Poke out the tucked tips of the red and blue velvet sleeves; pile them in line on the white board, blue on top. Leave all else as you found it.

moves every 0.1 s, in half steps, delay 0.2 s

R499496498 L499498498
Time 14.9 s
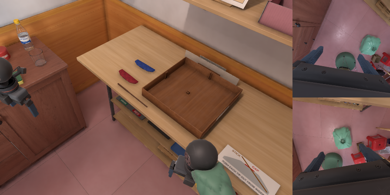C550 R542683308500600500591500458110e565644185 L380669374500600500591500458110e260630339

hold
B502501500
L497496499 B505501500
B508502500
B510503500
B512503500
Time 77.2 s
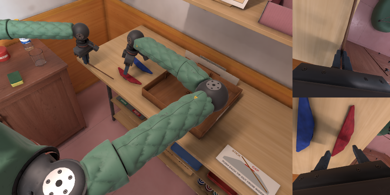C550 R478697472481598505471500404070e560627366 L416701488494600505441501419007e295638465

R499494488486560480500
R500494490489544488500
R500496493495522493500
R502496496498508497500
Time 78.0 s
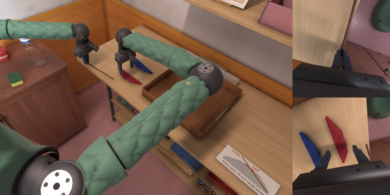C550 R478696470501600500426500433070e554619371 L416701488494600505441500419007e295638465

R502498496
hold
R502498496
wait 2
R502514496501496502500
R504530495501494502500
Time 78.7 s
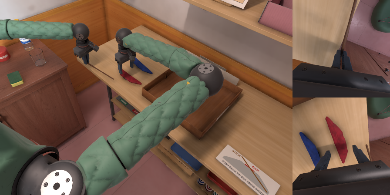C550 R478697469501600500426500433070e554619371 L416701488494600505441500419007e295638465

R506550491500492500500
R504556492500492500500
R504546495500494500500
R502528496500498500460
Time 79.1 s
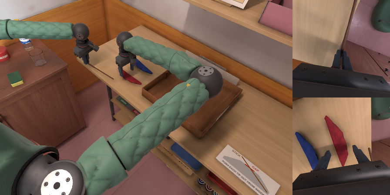C550 R479704469500600500429500430070e555624371 L416701488494600505441500419007e295638465

R501508497500500500460
R501502497500500500460
R501498497500500500474
hold
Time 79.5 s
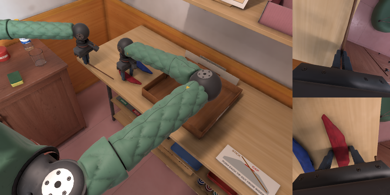C550 R479710468500600499430500428031e555626371 L416701488494600505441500419007e295638465

hold
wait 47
R501494497
R501490497
R501470497e493490507
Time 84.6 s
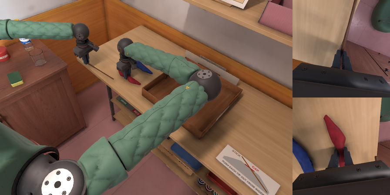C550 R479710468500600499430500428016e555626371 L416701488494600505441500419007e295638465

R501450497e493480505
R502442499e496476501
R501454497e495490503
R501472497
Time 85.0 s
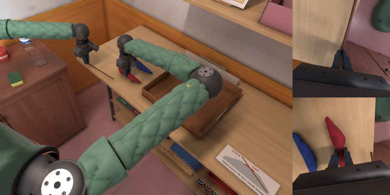C550 R479702468500600499430500428016e555621370 L416701488494600505441500419007e295638465

hold
hold
hold
hold
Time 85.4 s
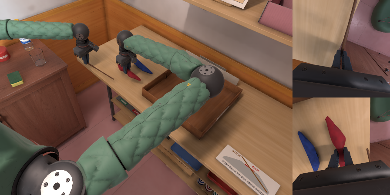C550 R479699468500600499430500428016e555620370 L416701488494600505441500419007e295638465

R501496497
R505486494
R514468485
R532450466
R554438441
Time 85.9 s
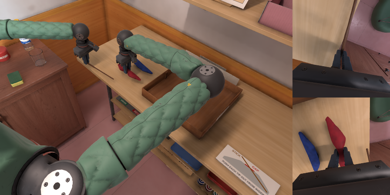C550 R480697467500600499430500428016e556619368 L416701488494600505441500419007e295638465

R574444420
R583466409e556494405
R586486407500502500500e554502402 L514498488500502500500
R590494404e552510396 L535500473
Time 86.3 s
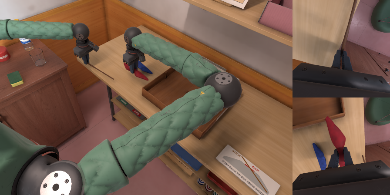C550 R493687453500600500430500428016e567615351 L416701488494600505441501419007e295638465

R590498404e547516395 L563502454500504500500
R592498405e543520390 L586502438500508500500
R591498406e538522389 L598500430499508498500
R588498406500502500500e531522389 L600500427499508498500
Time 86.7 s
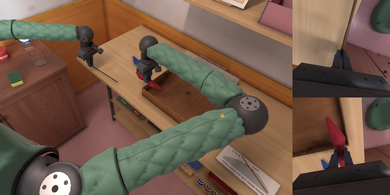C550 R510686436500600500430500429016e576616332 L425702482494600505439500421007e301638467

R585496405e525524388 L598502428498508497500
R585496405e520526387 L597502429498508497500
R586496407e513526389 L595502430499508498500
R585496408e507526391 L595502430499508498500
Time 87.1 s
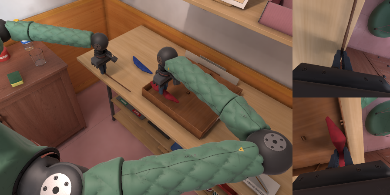C550 R531686414500600500429500430016e584621299 L449702465496600504434500425007e325639472

R586496407497502499500 L585508437499506498500
R586496407 L564518451499504498500
R585496408 L536526471499502498500
R583496409 L512530489499502498500
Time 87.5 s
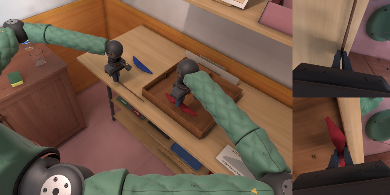C550 R550686395500600500428499430016e585628273 L467705453496600504431500428007e344641473

R584496406500502500500 L499524498
R588496406 L497516499
R586496407 L499506498500500500528
R588498406
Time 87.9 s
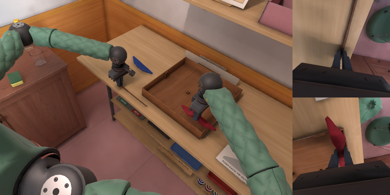C550 R565686378499600500428499431016e582634255 L469710451497600503430500429007e346644473

R586498407499502498500
R588500406
R584514411e469528437 L496488501
R578538415e471528444 L497474499
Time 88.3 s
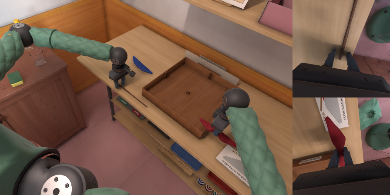C550 R587687356499600500427499431016e574642231 L469711451497600503430500429035e347645473

R578552415e472526449 L491456501500500500540
R579552414499502498500e473522453 L480440502500500500540
R574538420 L457438508500500500540
R558516436 L437448514500500500535e447472500
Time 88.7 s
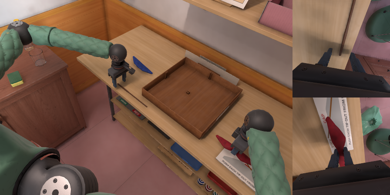C550 R604697339499600500427499432016e567649218 L467703451497600503430500429075e345641473

R538502457 L428462515
R517496479 L440472512
L461482507500500500500
hold
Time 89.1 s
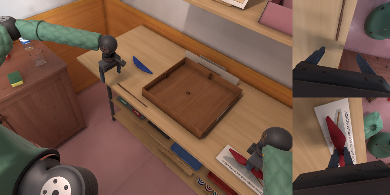C550 R613699329500600500427500432016e564651212 L455695454497600503430500429110e332636473

hold
L499498498
hold
hold
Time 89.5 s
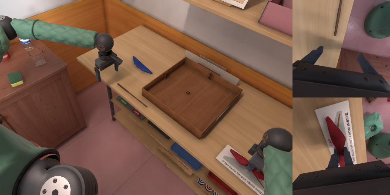C550 R613699329500600499427499432016e564651212 L453694455497600503430500429110e330636473

L494496499
R494494502 L493496500
R494494502 L492498503
L494498502
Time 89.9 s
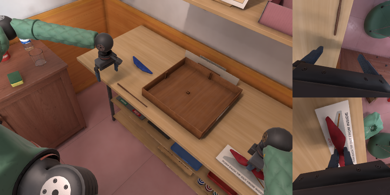C550 R613699329500600499427500432016e564651213 L453694455497600503430500429110e329636473

hold
hold
R496510498 L484490501
R496524498 L466482507
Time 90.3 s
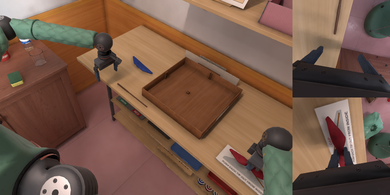C550 R612699329500600499427499432016e564651213 L452694455497600503430500429110e329636473

R496532498 L442474511
R497532499 L430468514
R497522499 L437470511e446486491
R499510498 L454478510
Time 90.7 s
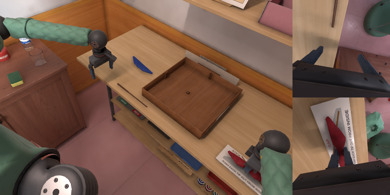C550 R612705329500600499427499432016e563650212 L444691457497600503430500428110e322635472

R500502500 L475488503
hold
L497498499
hold
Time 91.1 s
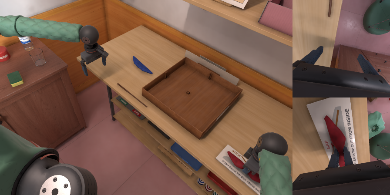C550 R612708329500600499427499432016e564650212 L436687458497600503430500429110e312633470

R496494498502500499540
R496494498502500499540
R497496499500500500540
R497496499500500500537
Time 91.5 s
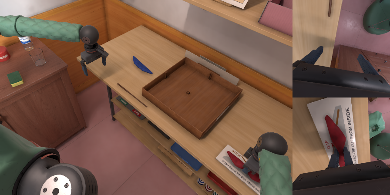C550 R612707329500600500427500432033e563650212 L436687458497600503430500429110e312633470

hold
hold
hold
hold
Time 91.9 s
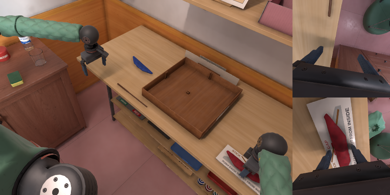C550 R612707329500600500427500432070e563650212 L436687458497600503430500429110e312633470

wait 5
R499492498
R499484498e507502510
R497464499e507502510
R497446499e507500510
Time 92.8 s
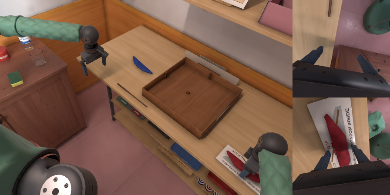C550 R612706329500600500427500432070e563650212 L436687458497600503430500429110e312633470

R497444499e508494512
R497458499e508494512
R497476499e508496512
Re507496510
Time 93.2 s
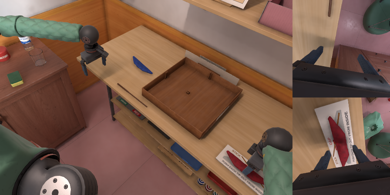C550 R612698329500600500427500432070e563650212 L436687458497600503430500429110e312633470

hold
hold
hold
hold
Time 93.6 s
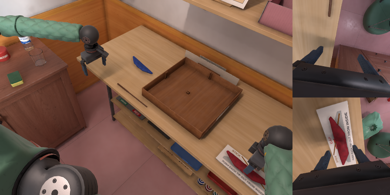C550 R612696329500600500427500432070e564650212 L436687458497600503430500429110e312633470

hold
R499496498
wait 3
R484496519
R468496541
R448496572500502500500
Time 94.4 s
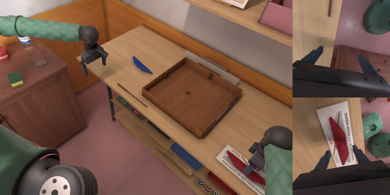C550 R612696330500600500426500432070e564650213 L436687458497600503430500429110e312633470

R436496590
R428496603
R427494601500502500500
R429480598
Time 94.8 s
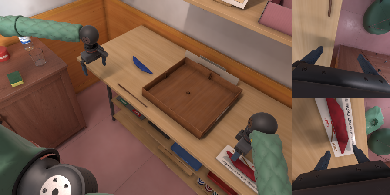C550 R600696348500600500426500433070e571645224 L436687459497600503430500429110e312633470

R431464591
R433458590
R436460590501502502500e531462598
R432474595e530460603
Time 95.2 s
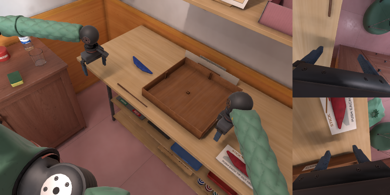C550 R586691368500600499425500434070e578639241 L436687458497600503430500429110e312633470

R427486601500502500500e528458619
R427498601e524464619
R428496600502502499500e517464624
R427496601e513470625
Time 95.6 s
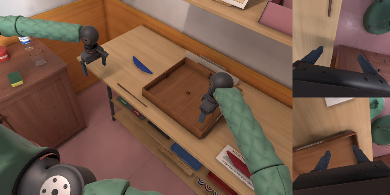C550 R572688388500600499424499435070e584631263 L436687459497600503430500429110e312633470

R428496600e507472626
R427496601501502502500e502474630
R425496603e496474632
R427496601500502500500e490480633
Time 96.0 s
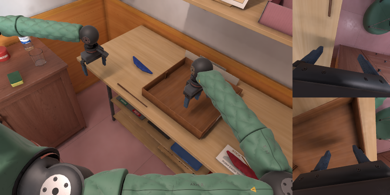C550 R559688407500600499424500435070e585626280 L436687458497600503430500429110e312633470

R427496601e484484632
R427496601502502499500e477484630
R427496601e472486629
R427496601e466490630
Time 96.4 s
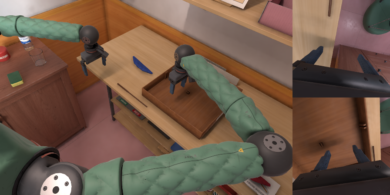C550 R542688431500600499423500437070e582620311 L436687459497600503430500429110e312633470

R427496601501502502500e461494626
R428498600e453494627
R427502601502502499500e450504624
R429518595e446514622
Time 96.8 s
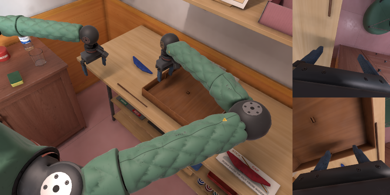C550 R528688452499600499422499438070e575617336 L436687458497600503430500429110e313632470

R435536589e446526612
R436536590500502500500e439524612
R434526591
R430512596503502501500
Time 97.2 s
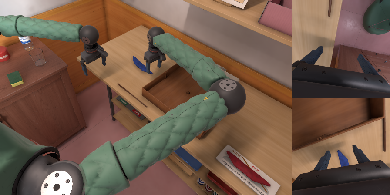C550 R514695472500600499421499438070e564619357 L436687459497600503430500429110e313632470

R432502595
R442496578
R460496554
R482496527
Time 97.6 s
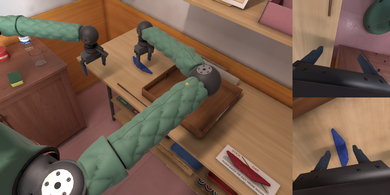C550 R500697491500600499421499439070e550622376 L436687459497600503430500429110e313632470

hold
hold
hold
hold
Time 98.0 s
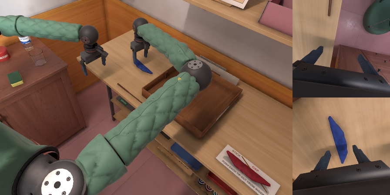C550 R498696495500600500421500439070e548622379 L436687459497600503430500429110e313632470

R499498498
R501498497
R502498496
hold
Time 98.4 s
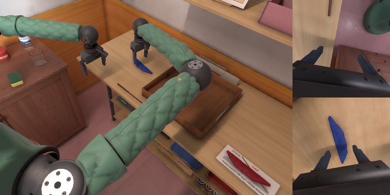C550 R497697495500600500421500439070e548622379 L436687459497600503430500429110e312632470

hold
R501498497
hold
R501506497
R501520497
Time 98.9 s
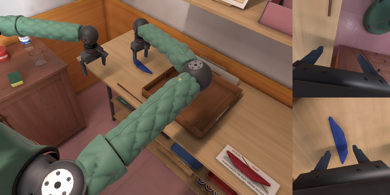C550 R498697495500600500421500439070e548622379 L436687459497600503430500429110e312632470

R499540496
R498554494e488530518
R498554494e488532518
R498534497
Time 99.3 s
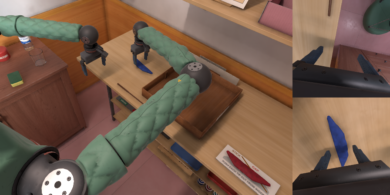C550 R498705495500600500421500439070e548626380 L436687459497600503430500429110e312632470

R501518497500502500460
R501504497500502500460
R501498497500500500460
R501496497500500500469
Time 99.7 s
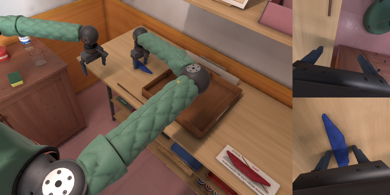C550 R498710495500600500420500440047e547628380 L436687459497600503430500429110e312632470

hold
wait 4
R501494497
R501480497
R499458498
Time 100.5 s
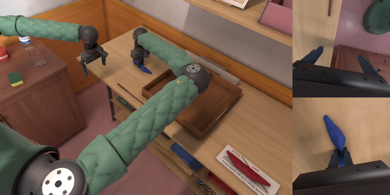C550 R498710494500600499420500440016e547628380 L436687459497600503430500429110e312632470

R499444498
R501446497
R501464497
R501482497
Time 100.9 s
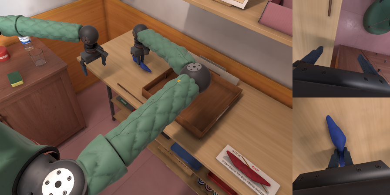C550 R498702495500600500420500440016e548624379 L436687459497600503430500429110e312632470

hold
hold
hold
hold
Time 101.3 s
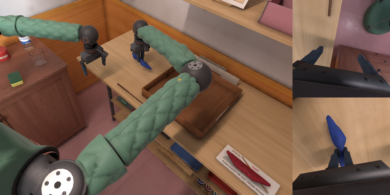C550 R498699495500600499420500440016e548623379 L436687459497600503430500429110e312632470

hold
R501496497
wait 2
R514486478
R530472455500498500500
R547450431
R556436415
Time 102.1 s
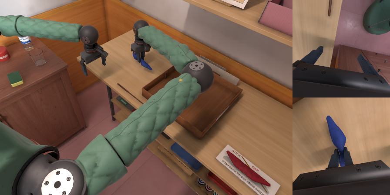C550 R500697491500600499420500439016e551622375 L436687459497600503430500429110e313632470

R562442407e553476422
R564464403500498500500
R569482399
R571494395
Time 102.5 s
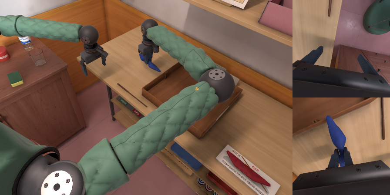C550 R512687473500600500421500439016e563616357 L436687458497600503430500429110e312632470

R571498395498498501500
R570498396e544510405
R571496395e540510400
R566494399500498500500e534512401
